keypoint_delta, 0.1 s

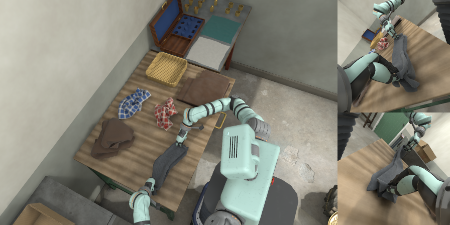R 1 1310 542, -9 99 -12, -59 -14 -79, 0, tips 13 32 105, 18 42 105, 4 40 106. L -147 1266 298, 2 100 9, -21 9 -97, 0, tips 10 -31 105, 18 -41 105, 2 -41 105. Base. Camera 2148, -4 86 50, 100 5 0

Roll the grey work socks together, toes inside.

R500499500500501500500501500t505534481i496476487m501487492 Lt508465480i497523487m503509494 B500500500
